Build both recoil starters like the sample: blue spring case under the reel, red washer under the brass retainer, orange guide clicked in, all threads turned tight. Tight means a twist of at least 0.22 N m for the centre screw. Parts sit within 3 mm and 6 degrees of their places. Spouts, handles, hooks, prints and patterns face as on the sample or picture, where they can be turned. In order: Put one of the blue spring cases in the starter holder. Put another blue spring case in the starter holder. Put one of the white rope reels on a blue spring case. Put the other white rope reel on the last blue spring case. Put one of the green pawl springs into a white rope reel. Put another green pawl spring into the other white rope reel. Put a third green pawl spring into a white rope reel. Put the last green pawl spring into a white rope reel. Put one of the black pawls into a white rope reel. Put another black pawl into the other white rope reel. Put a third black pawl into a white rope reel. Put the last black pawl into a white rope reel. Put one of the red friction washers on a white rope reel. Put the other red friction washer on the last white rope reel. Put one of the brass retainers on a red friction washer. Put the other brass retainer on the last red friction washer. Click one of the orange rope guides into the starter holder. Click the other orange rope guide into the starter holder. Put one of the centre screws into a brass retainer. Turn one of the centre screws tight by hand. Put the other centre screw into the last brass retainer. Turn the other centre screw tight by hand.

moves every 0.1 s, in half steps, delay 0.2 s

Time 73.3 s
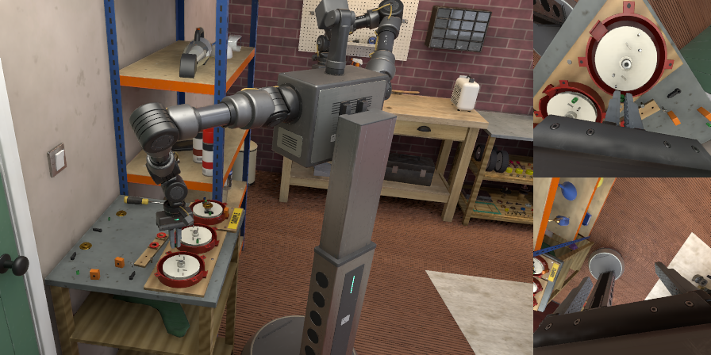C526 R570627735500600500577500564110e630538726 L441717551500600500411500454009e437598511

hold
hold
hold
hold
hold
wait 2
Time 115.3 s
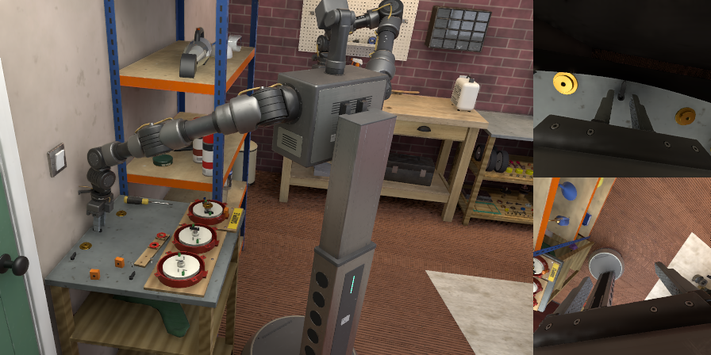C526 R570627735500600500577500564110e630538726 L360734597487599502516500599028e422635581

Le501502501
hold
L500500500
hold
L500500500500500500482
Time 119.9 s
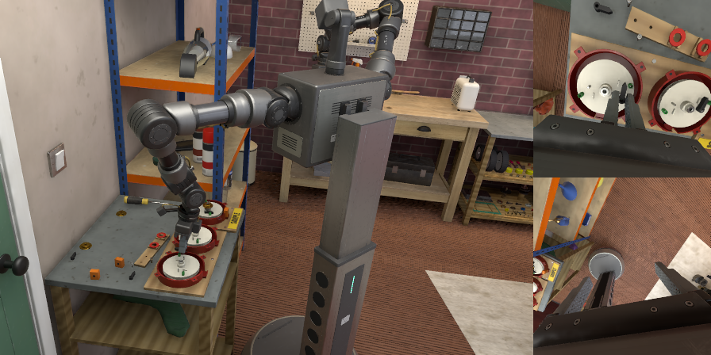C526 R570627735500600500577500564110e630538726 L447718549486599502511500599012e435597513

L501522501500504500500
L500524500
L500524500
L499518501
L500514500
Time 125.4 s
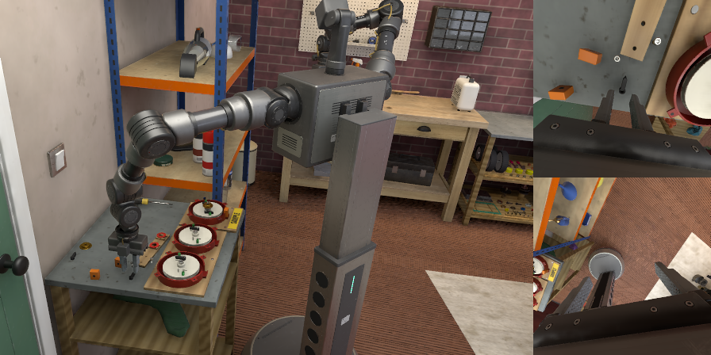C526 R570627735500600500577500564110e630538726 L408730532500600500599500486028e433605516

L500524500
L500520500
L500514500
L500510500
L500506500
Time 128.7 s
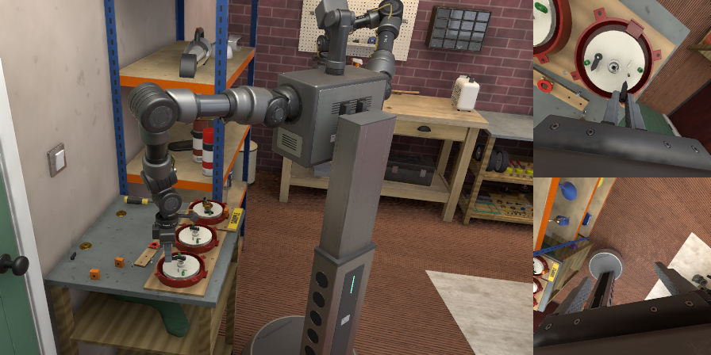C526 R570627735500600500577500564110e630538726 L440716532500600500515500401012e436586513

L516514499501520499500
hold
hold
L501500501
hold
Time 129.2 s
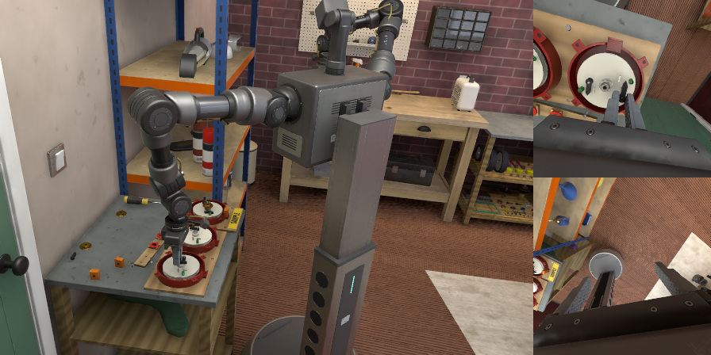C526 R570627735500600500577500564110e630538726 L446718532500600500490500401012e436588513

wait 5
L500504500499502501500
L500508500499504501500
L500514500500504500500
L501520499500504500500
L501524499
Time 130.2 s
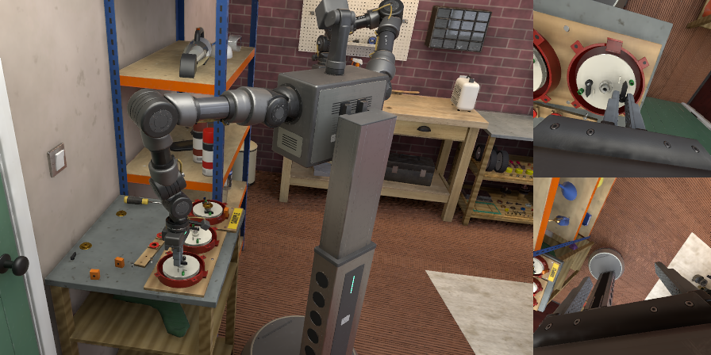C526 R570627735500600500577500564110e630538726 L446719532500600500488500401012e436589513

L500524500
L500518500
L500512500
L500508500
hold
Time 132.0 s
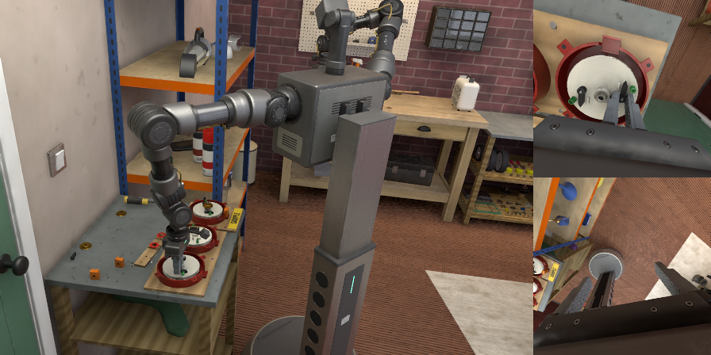C526 R570627735500600500577500564110e630538726 L446727532500600500487500401012e435597513

hold
L500496500
L500490500
L500478500
L500464500
L494458503500500500534
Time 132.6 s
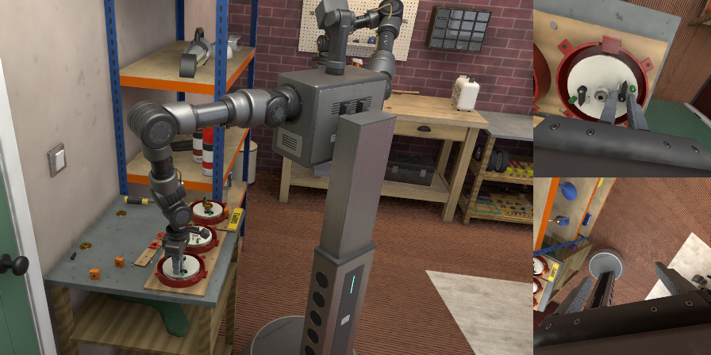C526 R570627735500600500577500564110e630538726 L446726532500600500487500401018e435596513

L483468506500500503500
L460482511500498508500
L429492517500496514500
L404498523501496518500
L388500527501496521500
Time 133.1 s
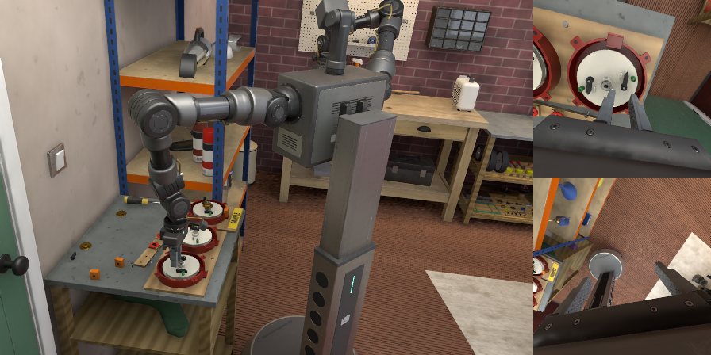C526 R570627735500600500577500564110e630538726 L443719533498600500487500401032e436589514

L381500529500496523500
L378500531499494524500
L378500531500494525500
L380500530501494524500
L380500530501494524500
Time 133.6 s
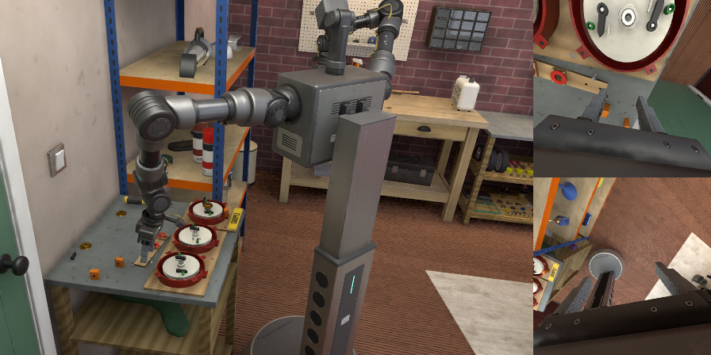C526 R570627735500600500577500564110e630538726 L417719539481598500491498400052e435592514

L380500530501496524500
L378500531500496525500
L380500530501496524500
L378504531503494525500
L380510530503494525500
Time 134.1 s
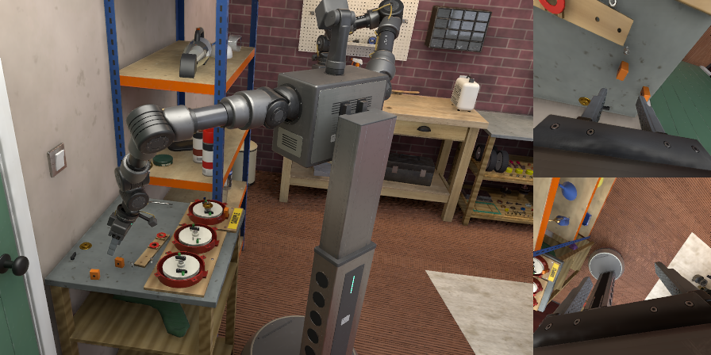C526 R570627735500600500577500564110e630538726 L388719547462593500496498400052e433602516

L388518530501496524500
L398526526501496521500
L417530521501498518500
L439528516501498513500
L462520510500498508500
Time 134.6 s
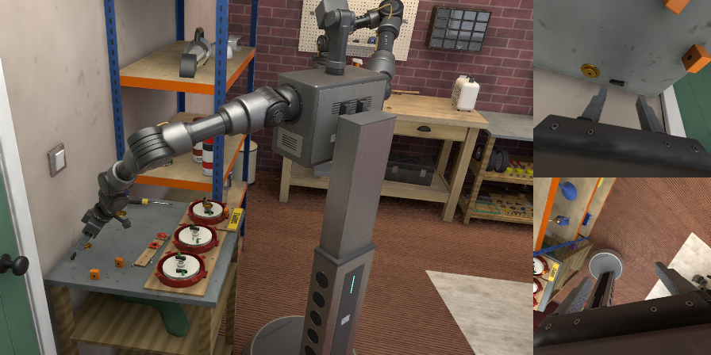C526 R570627735500600500577500564110e630538726 L360722554446584500500500400052e431619522

L480510506500500506500
hold
hold
hold
L500500500
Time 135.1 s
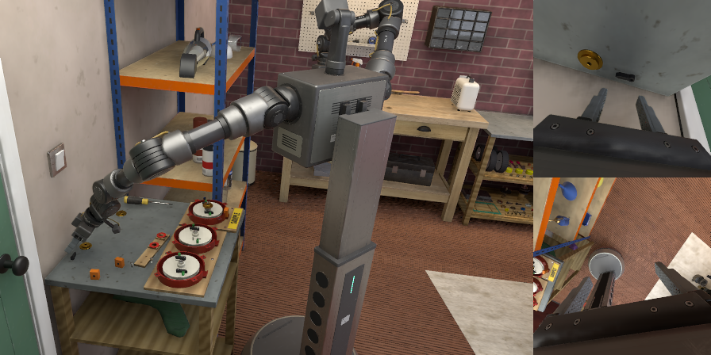C526 R570627735500600500577500564110e630538726 L351726556440580499501500400052e431627528

hold
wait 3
L501504501
L501508501
L501518501
L501524499500502500500
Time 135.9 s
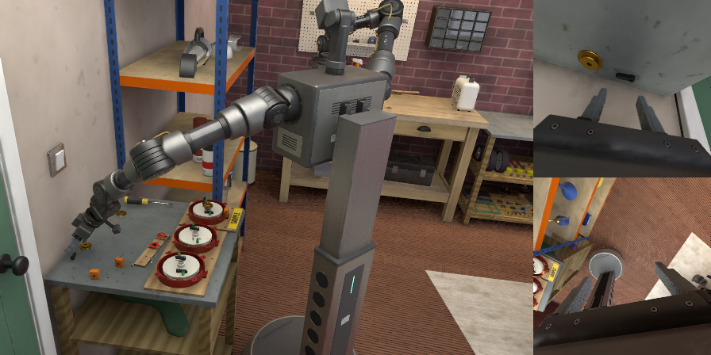C526 R570627735500600500577500564110e630538726 L351727556440580500501500400052e431628528

L503530500
L501528499
L501526501
L499520499
L499514501
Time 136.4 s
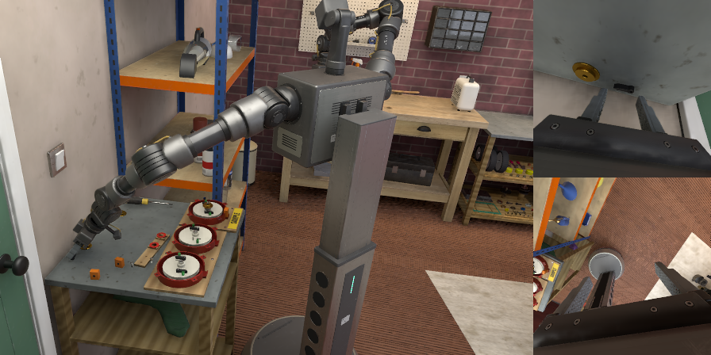C526 R570627735500600500577500564110e630538726 L352733556440580500500500400052e431632530

L500510500
hold
hold
L500500500
L500500500500500500482
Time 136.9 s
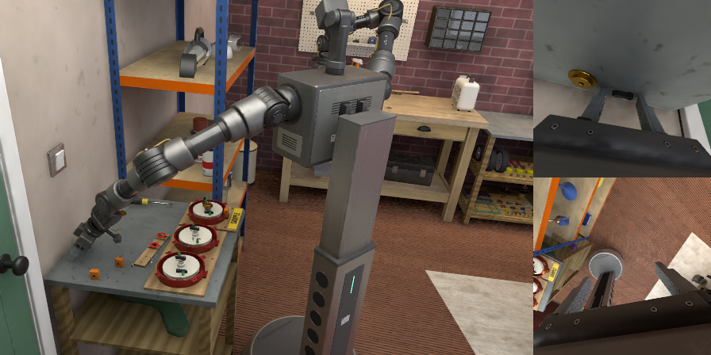C526 R570627735500600500577500564110e630538726 L352736556440580500500500400052e432635532

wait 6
L500500500500500500496
hold
hold
L501494501
L504486501500502500500
L517468503500508500500
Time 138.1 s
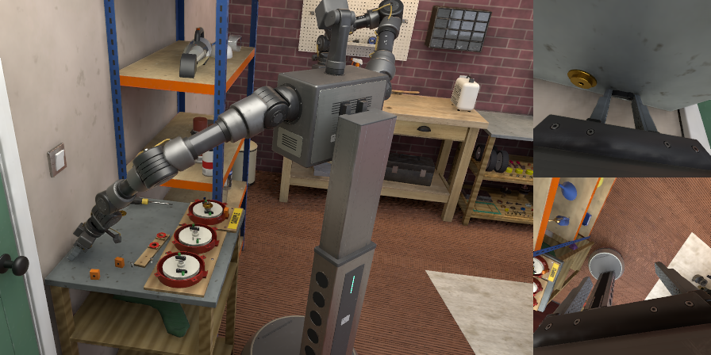C526 R570627735500600500577500564110e630538726 L352736556440580500500500400036e432635532

L535448507500516500500
L566432513500530500500
L592424518500544500500
L612428524501552499500
L622438528501558499500
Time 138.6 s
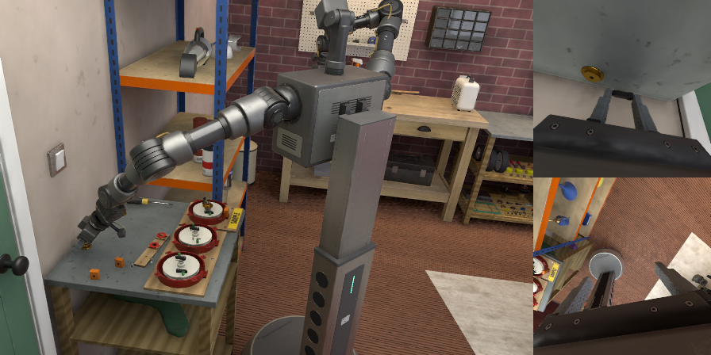C526 R570627735500600500577500564110e630538726 L358727558440580506490500400036e432624524

L626460529501560499500
L626478529501560499500
L625494528501560499500
L623498527501560501500
L623500527501560501500
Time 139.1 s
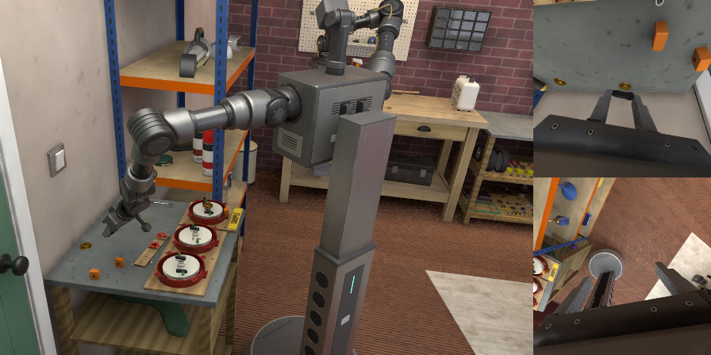C526 R570627735500600500577500564110e630538726 L386714563449580531448500415036e434602515

L625500528501558499500
L625500528501558499500
L623500527500558500500
L623500527500560500500
L623502527500558500500
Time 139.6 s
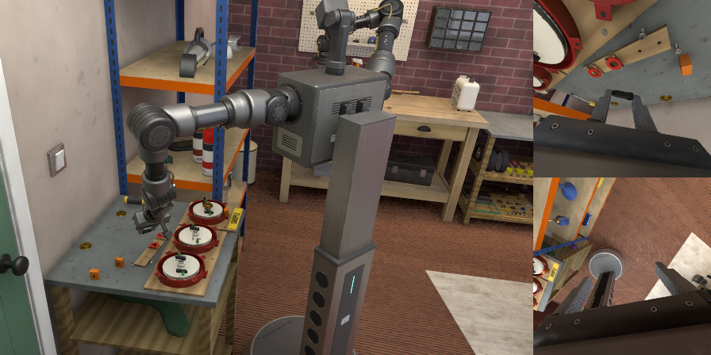C526 R570627735500600500577500564110e630538726 L415714570469580551414500449036e434599514

L616502525501556499500
L609502524501552499500
L591504520501544499500
L572510515499534499500
L547512510499522499500
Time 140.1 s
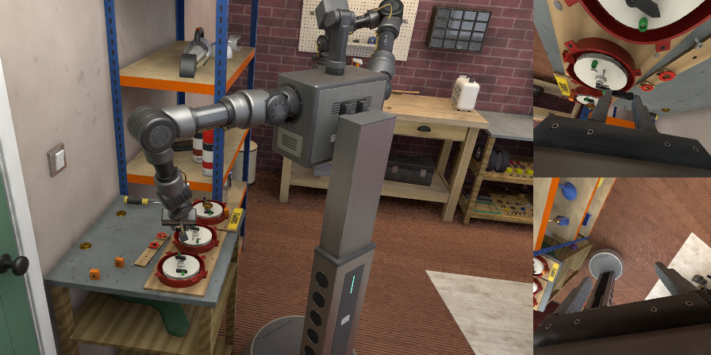C526 R570627735500600500577500564110e630538726 L443714576495580560400500493036e435600514

L525512506500512500500
L510508501500506500500
hold
hold
hold
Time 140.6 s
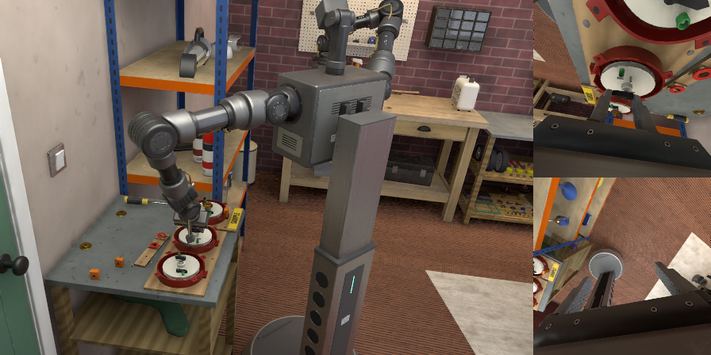C526 R570627735500600500577500564110e630538726 L454717578506580560401500510036e435604514

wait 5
L501504501
L501508501
L501514501500502500500
L500520500
L500524500
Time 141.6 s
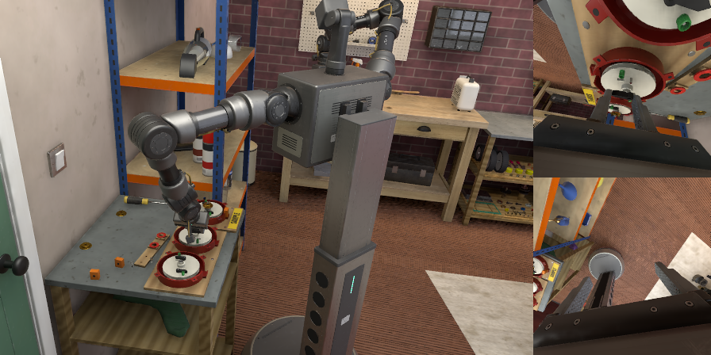C526 R570627735500600500577500564110e630538726 L454717578507580560401500511036e435605514

L501524499
L501518499
L501514499
L500508500
L500504500
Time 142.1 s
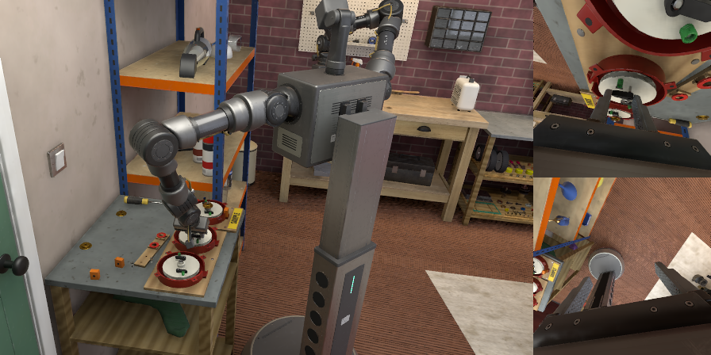C526 R570627735500600500577500564110e630538726 L454722578507580560401500512036e436609514

hold
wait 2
L500504500
L500506500
L500510500
L500508500
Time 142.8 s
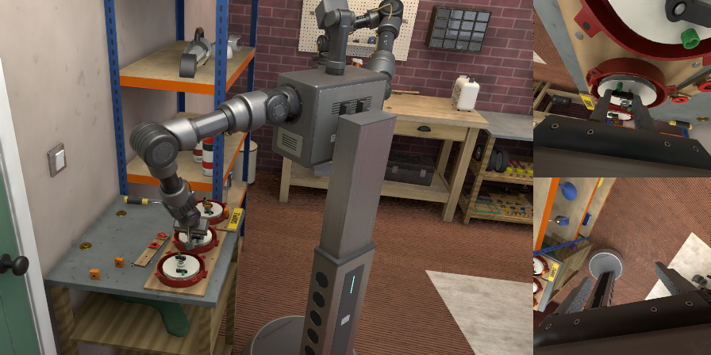C526 R570627735500600500577500564110e630538726 L454724578507580560401500512036e436611514

L501506501
hold
hold
L500500500
hold
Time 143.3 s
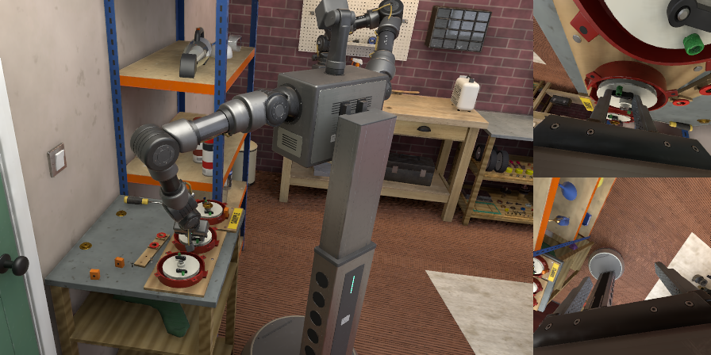C526 R570627735500600500577500564110e630538726 L454725578507580560401500512036e436612514

L500500500500500500510
L500500500500500500506
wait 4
L500496500
L500490500
L497478500499500501500
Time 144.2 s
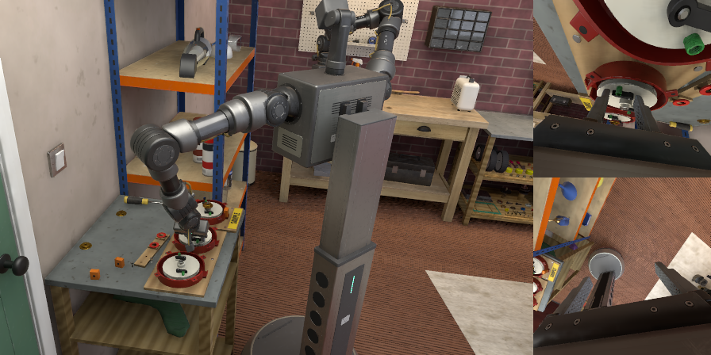C526 R570627735500600500577500564110e630538726 L454725578507580560401500512042e436612514

L492466503496502501500
L479464507489506506506
L463474514483510509500
L449486520475514511500
L438496523467518513500
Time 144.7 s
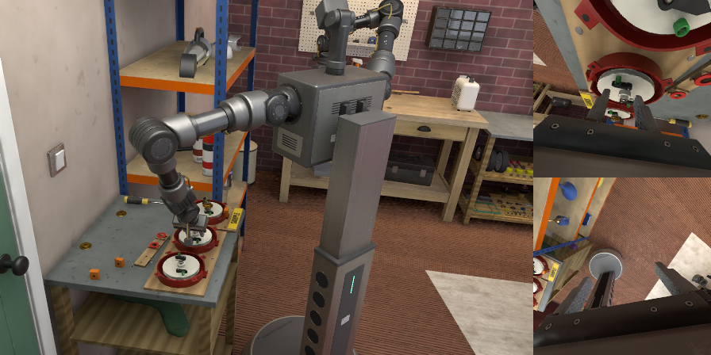C526 R570627735500600500577500564110e630538726 L452720579507582557401499513042e435606514

L428498524463522514500
L424500526460524514500
L424502526459524513500
L425508524460522511500e477578554
L432516523463522509500e475582568
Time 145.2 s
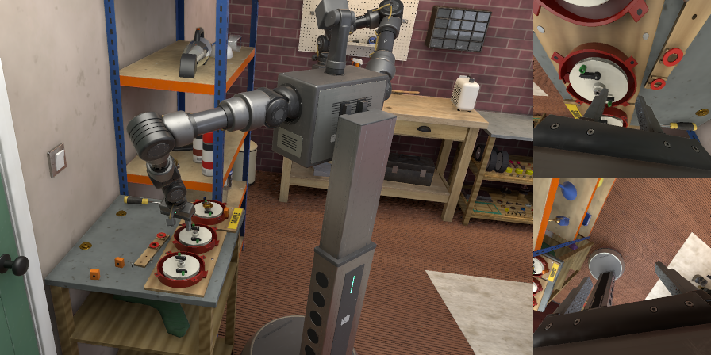C526 R570627735500600500577500564110e630538726 L438718584504594534404494529048e433607517

L441524520467520507500e476576575
L456528516473516504500
L469528511480512503500
L482524507486508503500
L490516504
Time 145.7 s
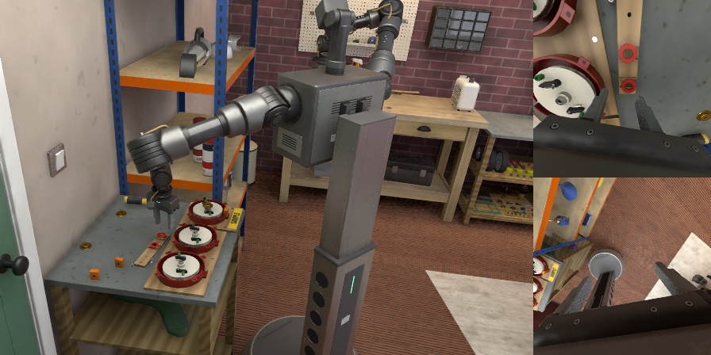C526 R570627735500600500577500564110e630538726 L422722589501600507411497546048e428624531

hold
L500502500499500499500
hold
hold
hold
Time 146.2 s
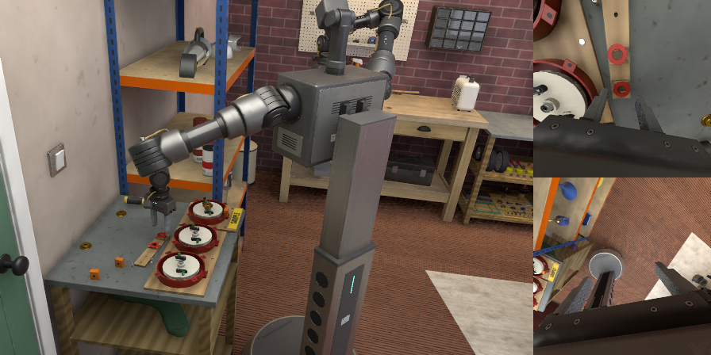C526 R570627735500600500577500564110e630538726 L420725590500600500413500549048e427629536

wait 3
L501504499
L500508500
L500516500
L500520500
L501524499
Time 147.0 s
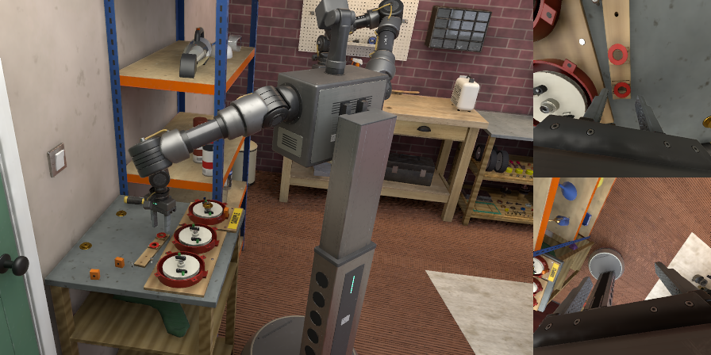C526 R570627735500600500577500564110e630538726 L420726591500600500413500549048e427630536

L501524499
L500522500
L500516500
L500512500
L500508500
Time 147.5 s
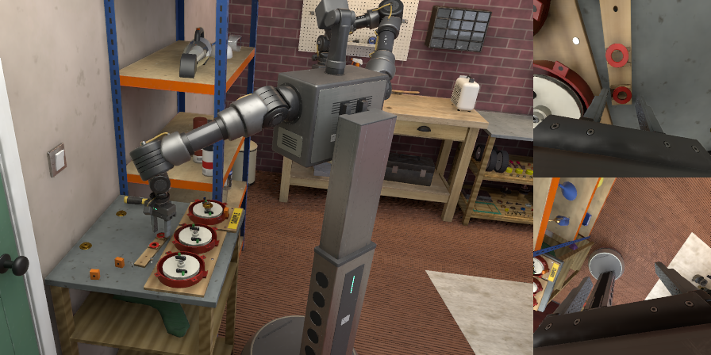C526 R570627735500600500577500564110e630538726 L420732590500600500413500549048e428633537

hold
L500502500
L500500500500500500482
hold
L500500500
hold
